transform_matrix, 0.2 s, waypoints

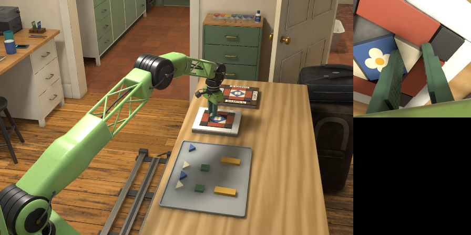R 1138 138 853, 0 0 -100, 24 97 0, 27. Base. Camera -309 -1047 1886, 62 61 -49, 70 -71 -1
matrix: -0.970 0.244 -0.001 1.138 0.244 0.970 0.003 0.138 0.001 0.002 -1.000 0.853; gripper: 0.027
base: 0.000 0.000 0.000

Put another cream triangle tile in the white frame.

matrix: -0.970 0.244 0.000 1.138 0.244 0.970 0.003 0.138 0.001 0.002 -1.000 0.853; gripper: 0.042
